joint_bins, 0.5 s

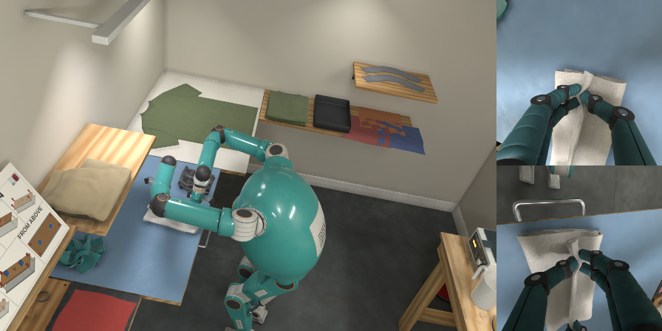R joints 103 39 -75 121 77 -70 5, 360 75 846, 3 35 -94, -18 92 34, 0, tips 0 -10 146, 12 6 147, -12 6 147. L joints 109 36 -80 85 -102 102 -9, 544 88 848, 11 36 -93, 18 -92 -34, 0, tips 0 9 145, 12 -5 147, -12 -5 147. Torso joints 403. Base. Camera -162 1332 2351, 18 -75 -64, -93 -33 13

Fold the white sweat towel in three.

119 138 129 131 129 136 119 0 128 128 128 128 128 128 128 128 128 129 111 125 103 130 131 120 0 128 128 128 128 128 128 128 128 128 128 128 128 128
